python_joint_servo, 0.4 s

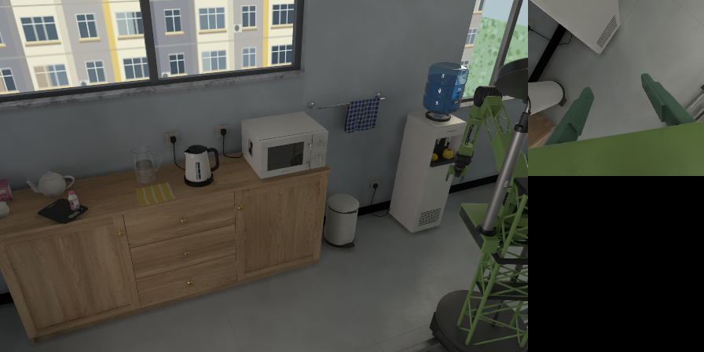R joints 0 59 116 19 -17 -5, 847 -25 56, 36 -10 -93, -26 -97 0, 81. Torso joints 685. Base. Camera -1728 1230 1568, 86 3 -51, 4 -100 1
arm.servo_j([0.002, 1.024, 2.031, 0.331, -0.301, -0.080])
arm.gripper.move(0.081)
torso.move(0.685)
base.move(0.000, 0.000, 0.000)

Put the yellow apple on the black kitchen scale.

arm.servo_j([-0.001, 1.043, 1.926, 0.480, -0.355, -0.163])
